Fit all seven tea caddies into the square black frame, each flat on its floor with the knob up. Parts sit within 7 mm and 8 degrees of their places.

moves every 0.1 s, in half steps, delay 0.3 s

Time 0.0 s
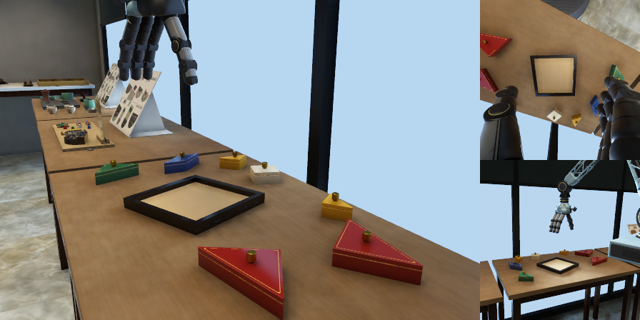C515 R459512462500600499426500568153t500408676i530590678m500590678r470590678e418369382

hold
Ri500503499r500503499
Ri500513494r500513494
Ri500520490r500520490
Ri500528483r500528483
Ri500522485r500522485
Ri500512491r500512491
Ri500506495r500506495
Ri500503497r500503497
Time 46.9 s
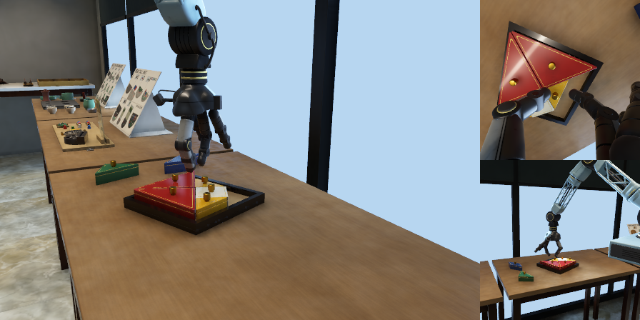C515 R473563483500600499532501595034t500471675i530624657m500527678r470625657e436402421

R472500605501486498500
R470500604502488501500
R473498603502488501500
R475500602503486499500
R473502603503486499500
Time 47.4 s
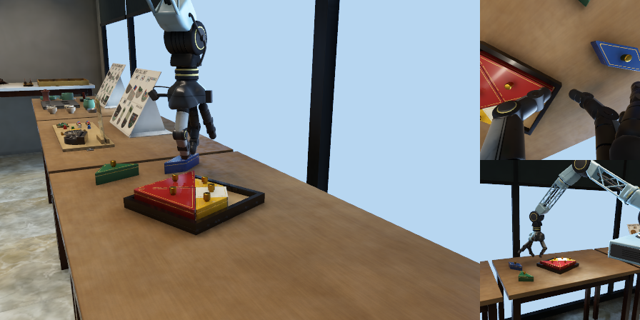C515 R465563511500600499520501598034t500471675i530625657m500527678r470625657e431412435

R474504599500486500500
R478512583500490500500
R483518564503492499500
R491516535503494499500
R497512514
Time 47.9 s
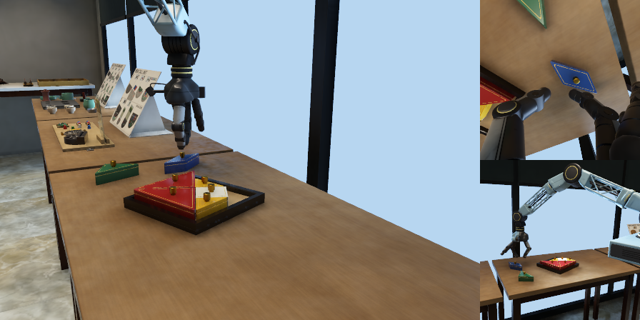C515 R458564538499600498507502600034t500471675i530625657m500527678r470625657e427428448

R500506504
R500502500
hold
hold
hold
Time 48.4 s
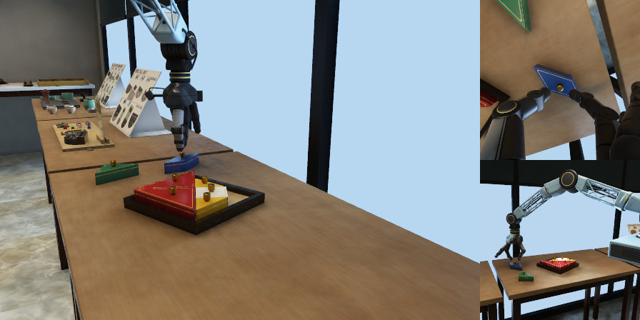C515 R456567546500600499504501600034t500471675i530625657m500527678r470625657e425437453

hold
R500508500t500502501m500496500
R500520500t500504501m500494500
R500526500
R500526500t500505500m500494500
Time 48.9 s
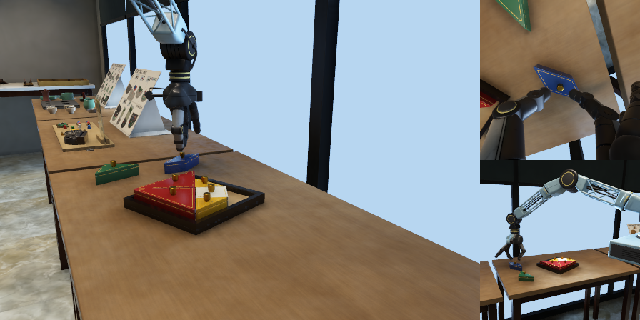C515 R456567546500600499504501600034t500471675i530625657m500527678r470625657e425436453

R500518500t500506500m500494500
R500512500t500506500m500494500
R500506500t500506500m500494500
Rt500506500m500495500
Rt500506500m500499500
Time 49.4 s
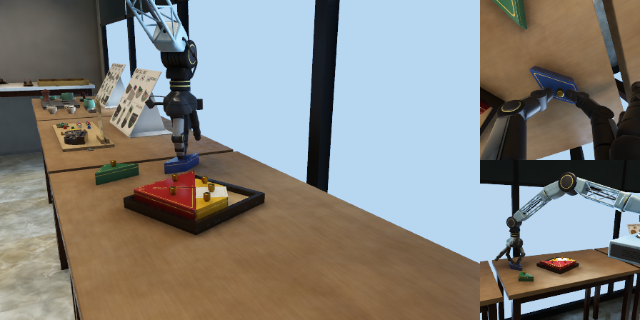C515 R456574546500600499504501600019t500477676i530625657m500519678r470625657e425440455

Rt500503498m500493497
Rt500510495i500495505m500483492r500496504
Rt500515493i500493506m500473487r500493506
Rt500517492i500493506m500472486r500493506
Rt500517492i500492506m500472486r500492506
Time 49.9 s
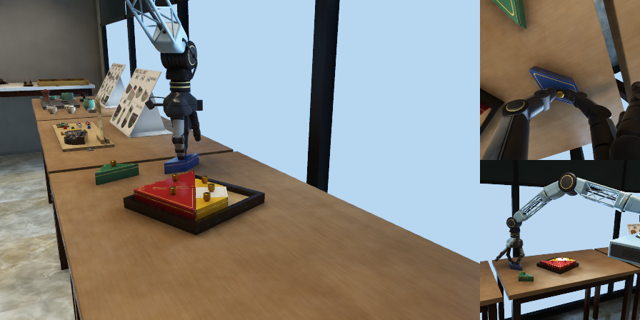C515 R456574546500600499504501600011t500482676i530625657m500516679r470625657e425441455

R500498500t500518492i500492506m500472486r500492506
R501490496500498500500i500492506r500492506
R504480489500494500500i500492505r500492505
R513464471500484500500i500492505r500492505
R521450448500470500500i500492505r500494504
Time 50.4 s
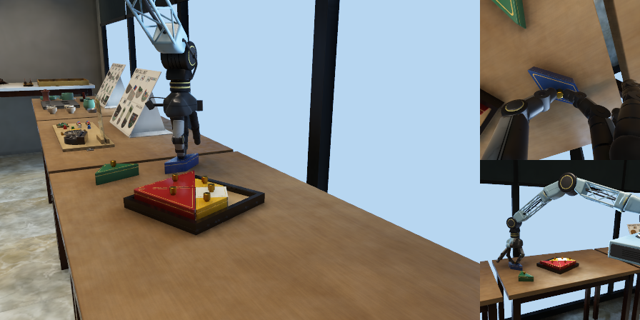C515 R456574546500600499504501600008t500483675i530613666m500514678r470613666e425441455

R532442424500456500500i500492504r500493504
R539446406500446500500
R542462398500442500500i500496502r500498501
R543478396498440499500i500495502r500498501e555448420
R542490398497440501500e556464423
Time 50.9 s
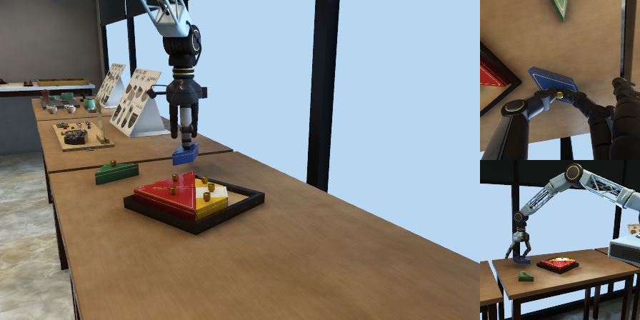C515 R462563532500600500477500597008t500483675i530601674m500514678r470602673e430428446

R544496399497440501500
R542500398498442499500
R541500402500444500500
R535504417497452501500
R527506438497464501500
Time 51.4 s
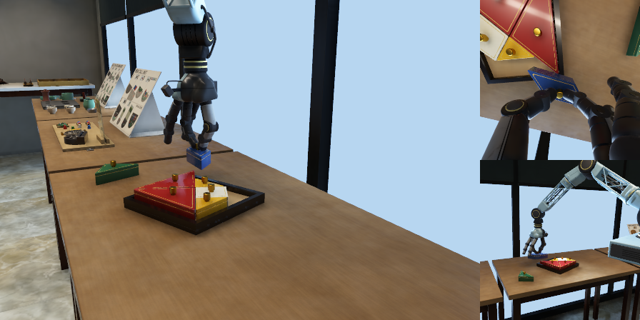C515 R473558504501600500427501569008t500483675i530595676m500514678r470600675e443413424

R513508464500480500500
R506508483500492500500
hold
hold
hold
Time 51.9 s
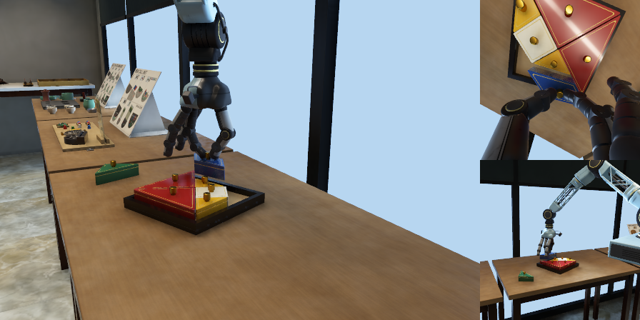C515 R480560487501600500408501540008t500483675i530595676m500514678r470600675e452409409

hold
R502506501499502502500
R502512501
R502516501
R500520500
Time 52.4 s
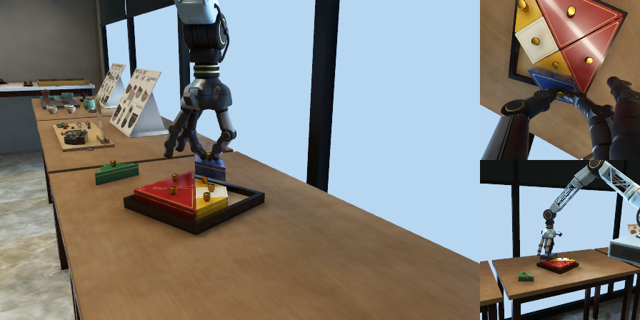C515 R481560487500600500408500540008t500483675i530595676m500514678r470600675e453410409

R498522499
R498522499
R498522499
R498522499
R500520500
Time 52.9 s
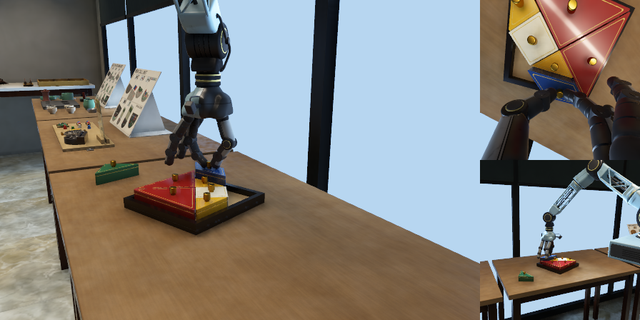C515 R481566487500600500409500541008t500483675i530595676m500514678r470600675e454413411

R500516500
R500508500
hold
hold
Rt500509497m500485494r500499500
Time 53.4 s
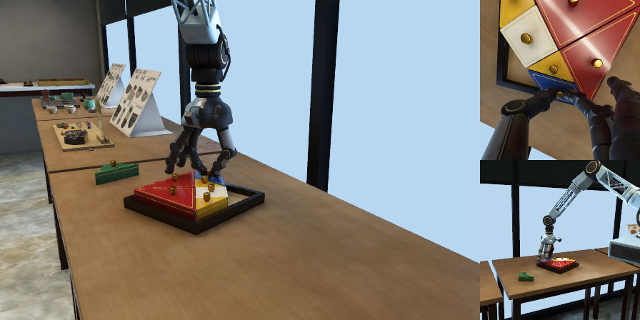C515 R481571487500600500409500541008t500483675i530595676m500514678r470600675e455417413

Rt500499500m500499500r500501500
Rm500501500r500501500
R500500500
Rt500500499r500499500
Rt500499500m500501500
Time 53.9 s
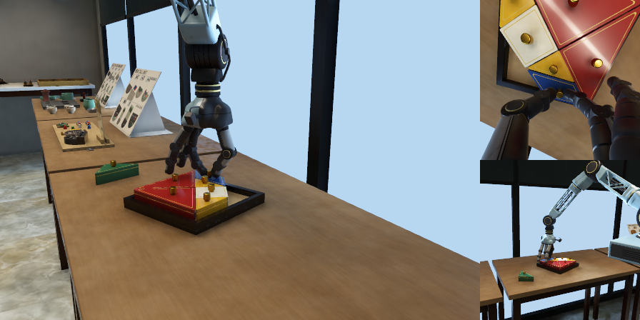C515 R481571487500600500409500541011t500481676i530595676m500515678r470600674e455417413

Rt500496500m500504500
Rt500495500m500505500
hold
R501498498m500501500
R501492498t500496500i500512494m500504500r500510494
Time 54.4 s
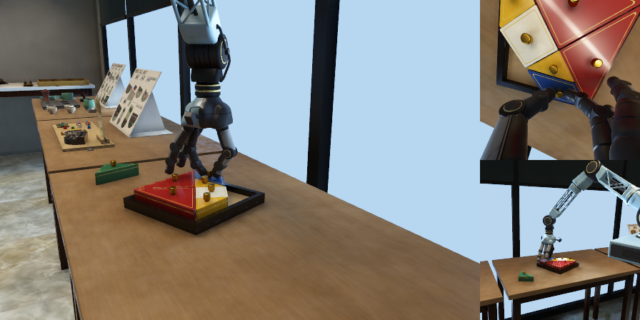C515 R481571487500600500409500541016t500479675i530595676m500518678r470599675e455417413

R500484500t500494500i500520489m500507500r500516490
R495474502t500495500i500520488r500516490
R490468505i500516489r500515489
R472472513i500512491r500510492
R450480524r500507494
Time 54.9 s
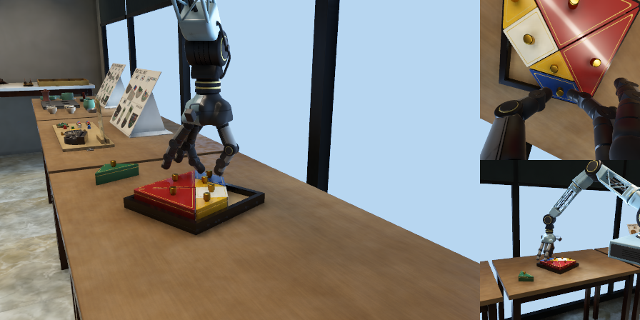C515 R481569487500600500409500541029t500472675i530609669m500525678r470611668e455416412

R425492536i500504496
R407498544499498502500i500502498r500502498
R399498548
R398498550r500501499
R398500550
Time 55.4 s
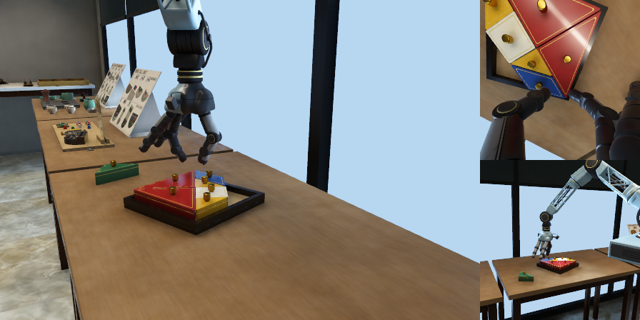C515 R467564493500600500409500540034t500470675i530623658m500527678r470624658e449410415

R399500548
R399500548500498500500
R399500548
R401502549
R404504546
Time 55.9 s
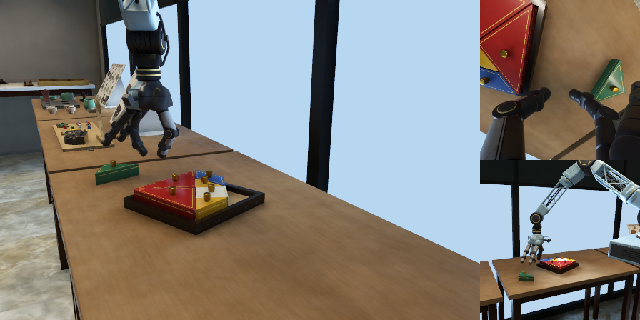C515 R440563507499600499408500540034t500470675i530624657m500527678r470625657e435409428

R418512538502498501500e466514534
R438518528
R466516517
R484510509
R495506502
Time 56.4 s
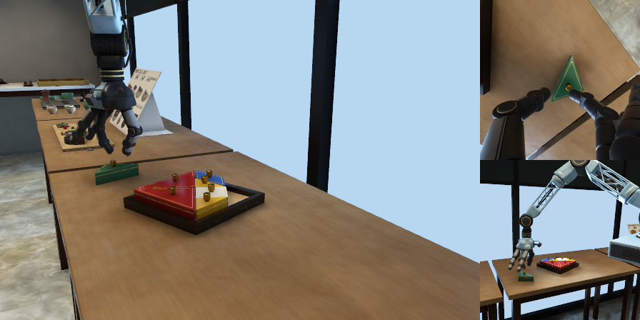C515 R414565519500600500408500539034t500470675i530624657m500527678r470625657e422410440

hold
hold
hold
R501508498t500503500m500496500
R503518499498500499500t500504500m500495500
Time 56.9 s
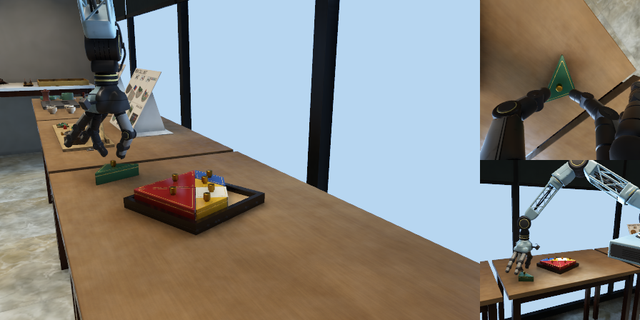C515 R411568520500600500408500539034t500470675i530624657m500527678r470625657e420413443

R502524501m500495500
R500524500t500504500m500495500
R501520498t500504500m500495500
R500514500t500504500m500495500
Rt500504501m500495500
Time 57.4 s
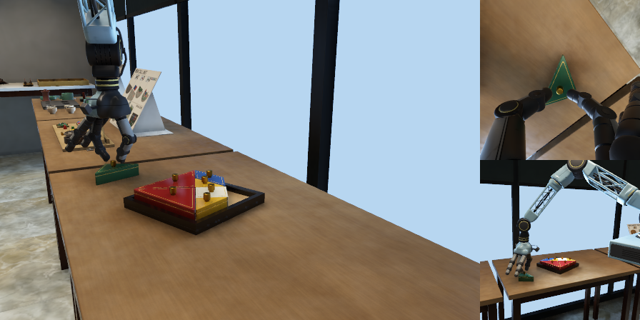C515 R411571520500600499408500539026t500474675i530624657m500523678r470625657e420415444

Rt500504501m500495500
Rt500504500m500495500
Rt500505500m500499500
Rt500506500
Rt500504498m500493497r500499501
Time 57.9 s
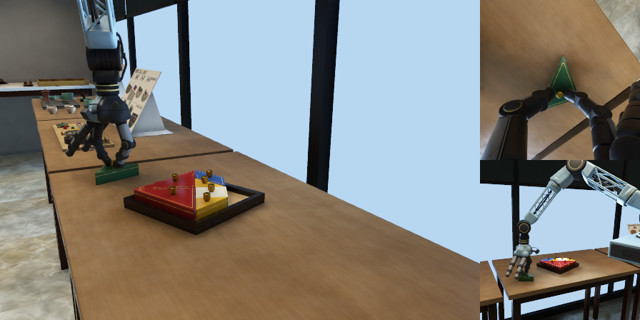C515 R411574520500600499408500539014t500479676i530624657m500516678r470625657e420417446

Rt500510496i500494505m500481492r500494505
Rt500515493i500493506m500471486r500493506
R501498498t500517492i500493506m500470485r500493506
R512490492500508500500t500518492i500492506r500492506
R527478484500520500500i500492506r500492506
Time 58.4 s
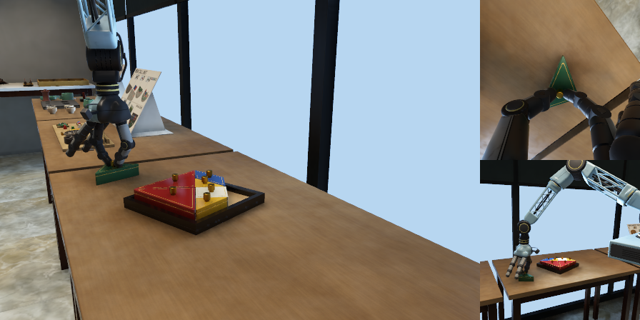C515 R411574520500600499408500539009t500482676i530622659m500515678r470622659e420417446

R551458472500538500500i500492506r500492506
R573442459500554500500i500492505r500492505
R587430449500564500500i500492505r500492505
R591428444500570500500
R595434446500572500500i500493504r500494504
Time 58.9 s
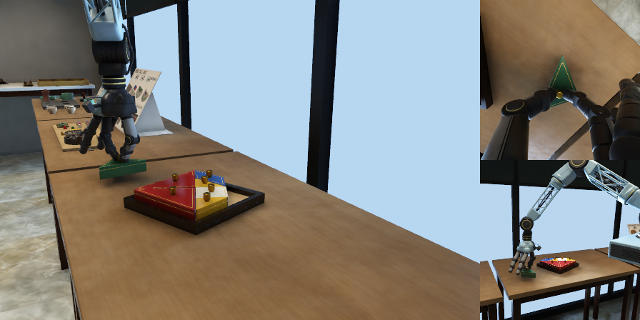C515 R420568516500600499418500557008t500482676i530611668m500514678r470611668e421412442

R595448446499572502500
R595468446499570502500
R597484446500570500500i500497501r500500499
R595494446500572500500
R595496446500572500500i500497501r500501499
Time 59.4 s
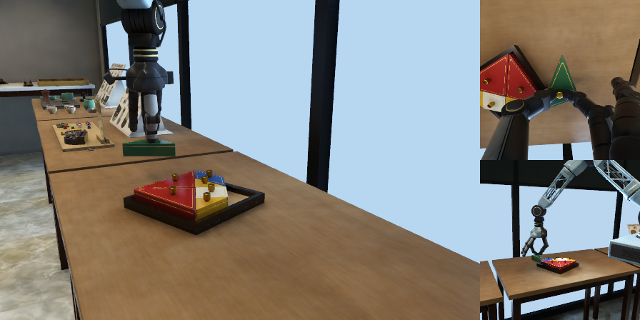C515 R445551501500600500472499596008t500482676i530600674m500514678r470601674e423397426

R595498444500570500500i500496501r500496502
R595500444500570500500
R595502446500570500500
R595504446500570500500
R588516447500566500500
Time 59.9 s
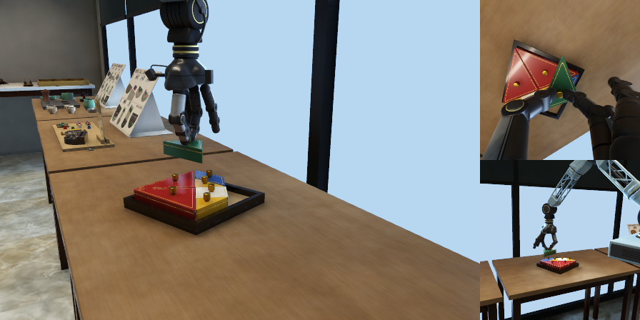C515 R471550486499600501539499592008t500482676i530595676m500514678r470600674e428395420

R579528454500558500500r500498500
R557536468500542500500
R535538481501526498500
R514530490499512497500
R503518497
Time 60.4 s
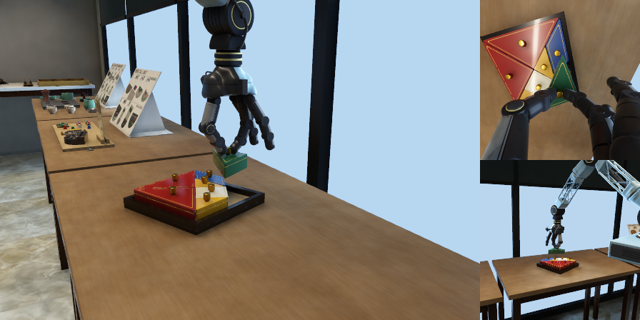C515 R495554473499600501585500553008t500482676i530594676m500514678r470596676e436400418

R500508500500500500500
hold
hold
hold
R499504502501502498500
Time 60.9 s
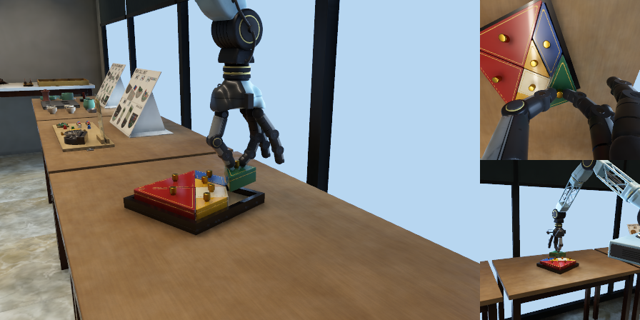C515 R498560471500600501589500545008t500482676i530594676m500514678r470595676e439404421

R499512504499502497500
R499518504
R499520502
R499522497
R498522499
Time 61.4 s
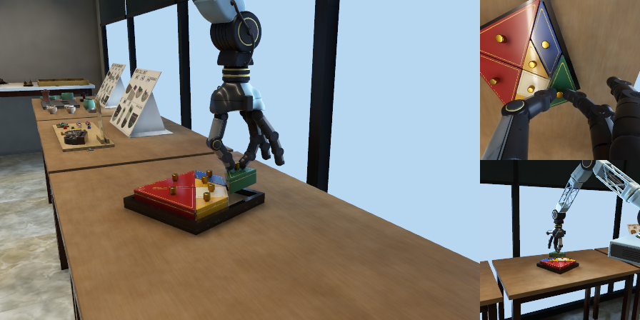C515 R497562471501600500590499544008t500482676i530594676m500514678r470595676e439405422

R497524501
R500522500
R501520498
R500516500
hold
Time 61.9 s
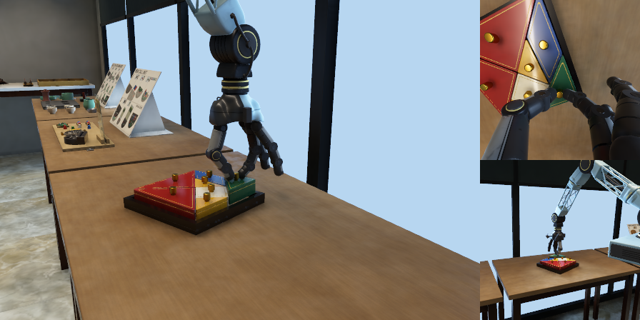C515 R497568471501600500590499544008t500482676i530594676m500514678r470595676e440409424

hold
Rt500513494m500478490
Rt500505498m500492497
Rt500499500m500501500
hold
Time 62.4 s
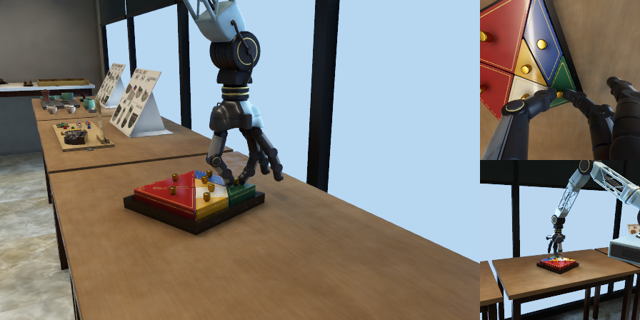C515 R497571471501600500590499544008t500483675i530594676m500514678r470595676e441411425

Rt500499500
Rt500499500m500500499
Rt500497500i500502499m500502500r500502499
Rt500494500i500511495m500506500r500511495
Rt500493500i500520489m500506500r500516491
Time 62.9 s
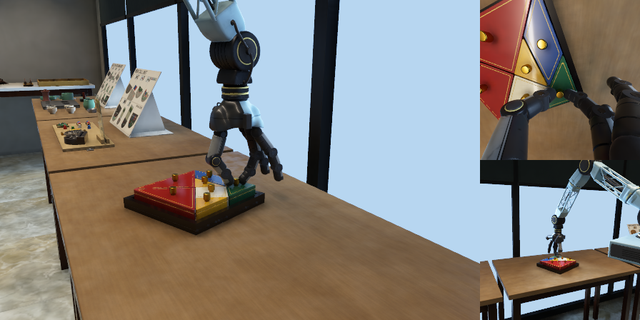C515 R497571471501600500590499544012t500481676i530594676m500516678r470595676e441411425

R500490500t500493500m500504500r500516490
R498476499i500515490m500501500r500516489
R492454499t500500501i500512492
R482432498t500503500i500510493r500508494
R465414496i500506495r500506495
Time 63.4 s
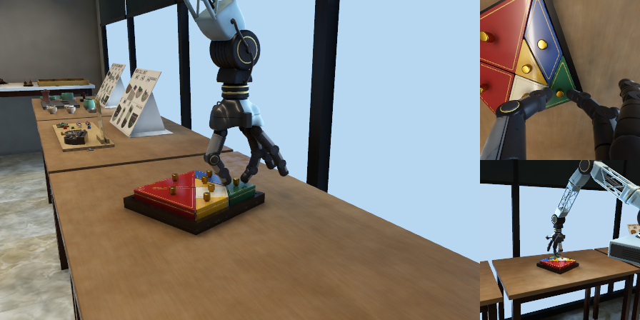C515 R497570472501600500590499544025t500474676i530612666m500522678r470611667e441411424

R451408495499502502500r500505496
R453412495i500502498
R467424496i500504496
R484446498
R494470500
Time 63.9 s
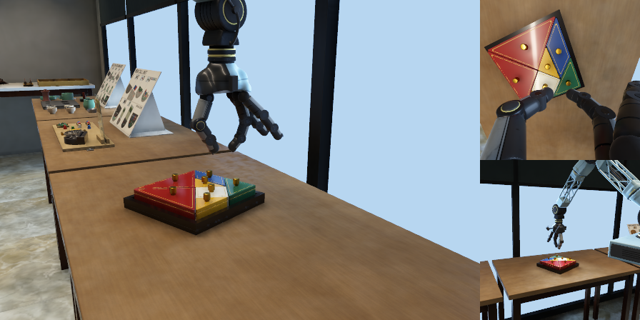C515 R489549471501600501590499544023t500476676i530621660m500522678r470624657e431396419

R502488501i500503497
R502496501
hold
Ri500503497
hold
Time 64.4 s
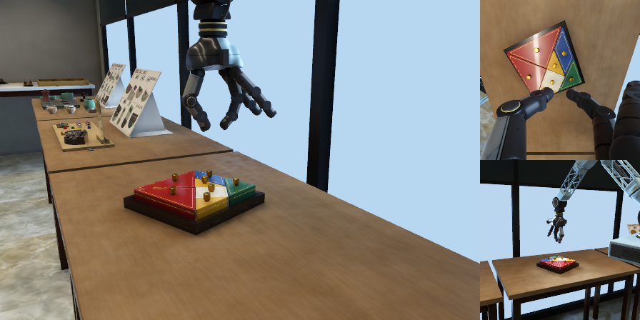C515 R486539470501600500590499544023t500476676i530621660m500522678r470625657e424388414

hold
R501500498i500503497
hold
Ri500503497
Ri500503497
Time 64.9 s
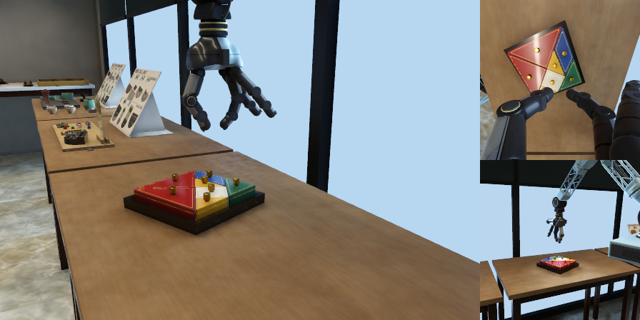C515 R486538470500600500590500544023t500476676i530620661m500522678r470625657e424388414

Ri500503497
Ri500503497
hold
hold
hold
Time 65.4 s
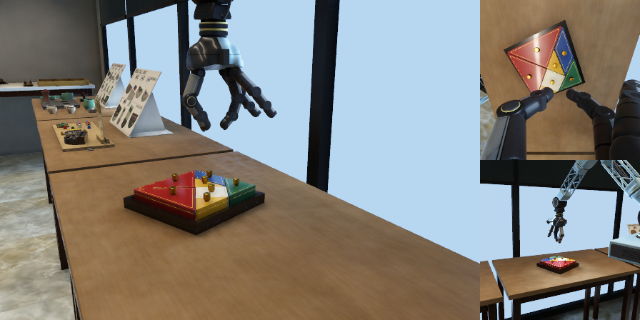C515 R486539470500600500590500544023t500476676i530617664m500522678r470625657e424388414

Ri500506495
hold
hold
Ri500505496
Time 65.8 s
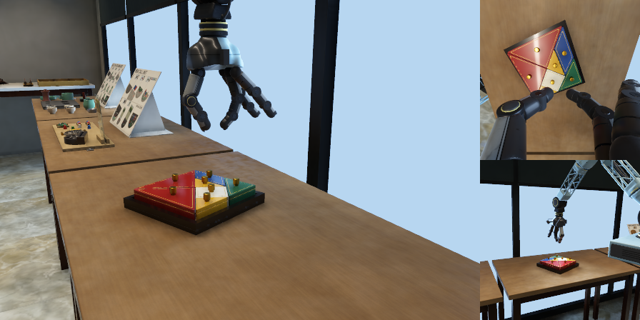C515 R486539470500600500590500544023t500476676i530616665m500522678r470625657e424388414

Ri500505496
Ri500505496
Ri500504496
hold
Ri500503497
hold
Ri500503497
Ri500504496
done
